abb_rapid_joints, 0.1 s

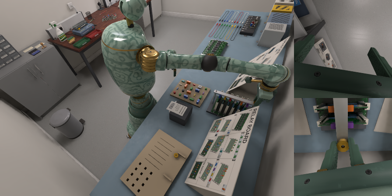R joints 87 24 73 39 72 117 127, 497 -636 972, -1 0 -100, 74 67 -1, 22. L joints 14 -3 -23 91 43 -122 65, 398 105 706, 0 0 -100, 0 100 0, 110. Torso joints 326. Base. Camera -166 -869 1697, 16 62 -77, 89 -42 -15
T_ROB_R: MoveAbsJ [86.9,24.4,73.5,39.3,72.5,117.5,127.3], vmax, fine, tool0;
T_ROB_R: g_MoveTo 22.0;
T_ROB_L: MoveAbsJ [14.4,-2.6,-22.5,91.1,42.5,-122.2,64.9], vmax, fine, tool0;
T_ROB_L: g_MoveTo 110.0;
Set_torso [326.3];
Set_base [0.0,0.0,0.0];

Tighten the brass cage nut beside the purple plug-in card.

T_ROB_R: MoveAbsJ [86.9,24.7,73.3,38.8,72.7,117.4,129.6], vmax, fine, tool0;
T_ROB_R: g_MoveTo 0.0;
T_ROB_L: MoveAbsJ [14.5,-2.6,-22.5,91.0,42.5,-122.2,64.9], vmax, fine, tool0;
